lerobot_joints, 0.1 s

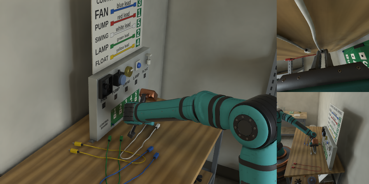R joints 8 7 110 -66 51 99, 756 -257 27, 31 -76 -58, 92 38 0, 12. Base. Camera -67 721 778, 61 -67 -43, -72 -69 4
{"j1.pos": 8.0, "j2.pos": 7.4, "j3.pos": 110.2, "j4.pos": -65.8, "j5.pos": 50.7, "j6.pos": 99.0, "grip.pos": 11, "forward.pos": 0.0, "left.pos": 0.0, "turn_left.pos": 0.0}

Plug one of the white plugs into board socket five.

{"j1.pos": 10.4, "j2.pos": 5.9, "j3.pos": 106.0, "j4.pos": -52.4, "j5.pos": 48.8, "j6.pos": 83.0, "grip.pos": 0, "forward.pos": 0.0, "left.pos": 0.2, "turn_left.pos": 0.0}
